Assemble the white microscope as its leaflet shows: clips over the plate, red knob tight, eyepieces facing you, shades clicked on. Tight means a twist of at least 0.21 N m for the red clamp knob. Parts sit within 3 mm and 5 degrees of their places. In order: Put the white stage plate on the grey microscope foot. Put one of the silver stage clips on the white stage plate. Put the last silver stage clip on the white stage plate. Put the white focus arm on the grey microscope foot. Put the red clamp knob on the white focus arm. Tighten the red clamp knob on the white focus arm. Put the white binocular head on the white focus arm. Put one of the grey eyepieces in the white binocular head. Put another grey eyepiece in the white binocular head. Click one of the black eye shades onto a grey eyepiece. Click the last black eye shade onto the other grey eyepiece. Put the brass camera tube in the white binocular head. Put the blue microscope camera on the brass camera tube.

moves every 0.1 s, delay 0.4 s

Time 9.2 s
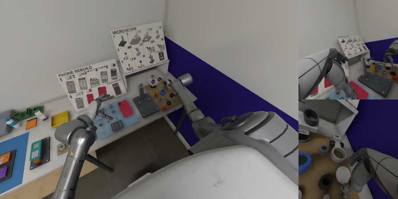C550 R564673421500600500517500598069t512509634i526593636m506594635r489543571e573630309 L448627340547573549510550414103t509510633i525388635m507387635r489387631e420640214 E471550

R499499499t501504500i500495500m500495500
Rt501504500i500495500m500495500
Rt500499500i500500499m500495500
Rt500502500i500499500m500499500
Rt500508499i500497499m500498499r500500498
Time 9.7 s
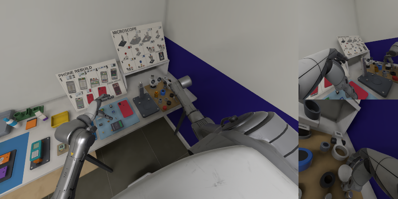C550 R564676421500600500517500598056t513514634i526586636m506586635r489543571e573630309 L448627340548573549510550414103t509510633i525388635m507387635r489387631e420640214 E471550

Rt501513499i499494500m500497499r500500497
Rt501513499m500495499r500500497
Rt501513499i499493500m500494499r500500497
R500498499t501512499r500500497
R500494499t501512499r500500497
R499488498t501512499r500501497
R496479496501499500500t501512499r500501497
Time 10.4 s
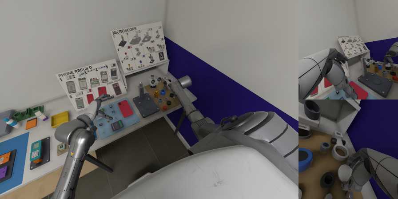C550 R563676421500600500517500598053t513515634i526585635m506584635r489543569e572630309 L448627340548573549510550414103t509510633i525388635m507387635r489387631e420640214 E471550

R492472492502497500500t501512499r500501497
R483468485505494501500t501513499r500501497
R474470477509491501500t500513499
R468476473513488501500t500513499r500501498
R466482471515487501500t500512499r500501499e506513463
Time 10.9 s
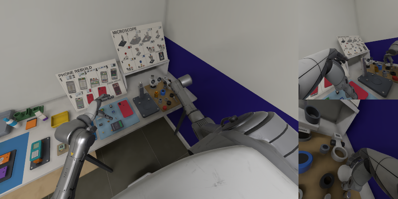C550 R563672421500600501517499599053t513515634i526584636m506584635r489544564e573630308 L448627340548573549510550414103t509510633i525388635m507387635r489387631e420640214 E471550

R463488470515487501500t500512498r500501499
R461492470513486500500t500512498
R457495470510484498500t500513498
R456497470506484497500t500513499
R455499472500484496500t500512499
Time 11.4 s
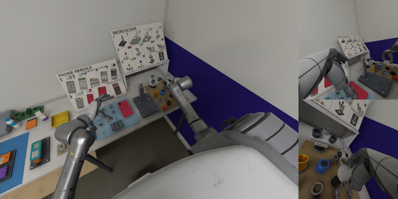C550 R552660412498599516503484599053t513515634i526584636m506584635r489546561e576636295 L448627340548573549510550414103t509510633i525388635m507387635r489387631e420640214 E471550

R456502474495483495500t500512499
R459503477491483495500t500513499
R462505480488484495500t500513499
R464507482486485495500t500513499
R464509483486484496500t500513499
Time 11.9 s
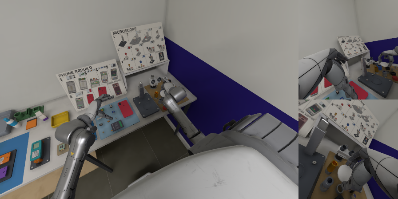C550 R529657397495595531474469591053t513515634i526584636m506583635r489546560e576640283 L448627340548573549510550414103t509510633i525388635m507387635r489387631e420640215 E471550

R465513484487485497500t500512498
R467518485490486498500t500512498
R474521489494490499500t500512498
R483520492497494500500t500513499
R492514496t500512499
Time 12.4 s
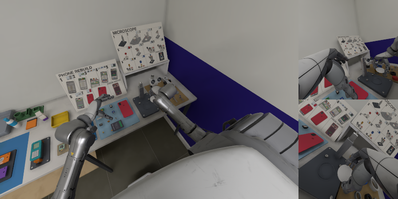C550 R509660386498599511447489584053t513515634i526584636m506583635r489546560e576637293 L448627340547573549510550414103t509510633i525388635m507387635r489387631e421640214 E471550

R498508498t500512499
R500503499500500500500t500513499
Rt500513499
Rt500513499
Rt500512499
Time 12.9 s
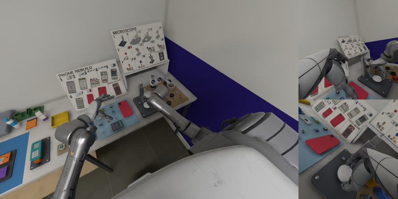C550 R498670380499600500435499576053t513515634i526584636m506583635r489546560e572636297 L448627340548573549510550414103t509510633i525388635m507387635r489387631e421640214 E471550

Rt500512499i500493499
Rt500513498
Rt500513498
Rt500513498i499494499
Rt500513499
R501499499t500513499
